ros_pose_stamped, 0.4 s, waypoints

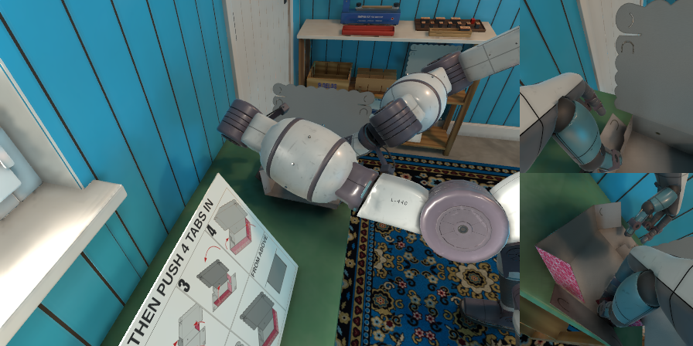R 682 0 764, -4 -29 -96, 100 -4 -3, 0, tips 22 48 153, 25 63 155, 9 56 77. L 886 -6 813, -30 -25 -92, -65 76 1, 47, tips 21 -12 153, 21 -104 154, 9 -54 93. Base. Camera 658 679 1391, 26 -69 -68, -95 -29 -8
right_pose: {position: {x: 0.6822, y: 0.0002, z: 0.7637}, orientation: {x: 0.711, y: 0.687, z: -0.117, w: 0.094}}
right_gripper: {position: 0.0000}
right_thumb: {thumb_x: 0.0225, thumb_y: 0.0477, thumb_z: 0.1526}
right_index: {index_x: 0.0252, index_y: 0.0633, index_z: 0.1547}
right_middle: {middle_x: 0.0086, middle_y: 0.0562, middle_z: 0.0774}
left_pose: {position: {x: 0.8864, y: -0.0063, z: 0.8131}, orientation: {x: 0.343, y: -0.918, z: 0.064, w: 0.189}}
left_gripper: {position: 0.0467}
left_thumb: {thumb_x: 0.0214, thumb_y: -0.0120, thumb_z: 0.1532}
left_index: {index_x: 0.0214, index_y: -0.1039, index_z: 0.1544}
left_middle: {middle_x: 0.0087, middle_y: -0.0543, middle_z: 0.0929}
base: {forward: 0.0000, left: 0.0000, turn_left: 0.000}

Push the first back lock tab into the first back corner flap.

right_pose: {position: {x: 0.6821, y: -0.0006, z: 0.7495}, orientation: {x: 0.709, y: 0.689, z: -0.117, w: 0.090}}
right_thumb: {thumb_x: 0.0245, thumb_y: 0.0748, thumb_z: 0.1413}
right_index: {index_x: 0.0302, index_y: 0.0373, index_z: 0.1427}
right_middle: {middle_x: 0.0085, middle_y: 0.0550, middle_z: 0.0796}
left_pose: {position: {x: 0.8642, y: -0.0103, z: 0.7793}, orientation: {x: 0.346, y: -0.918, z: 0.065, w: 0.184}}
left_gripper: {position: 0.0468}
left_thumb: {thumb_x: 0.0219, thumb_y: -0.0114, thumb_z: 0.1531}
left_index: {index_x: 0.0217, index_y: -0.1037, index_z: 0.1549}
left_middle: {middle_x: 0.0087, middle_y: -0.0542, middle_z: 0.0929}
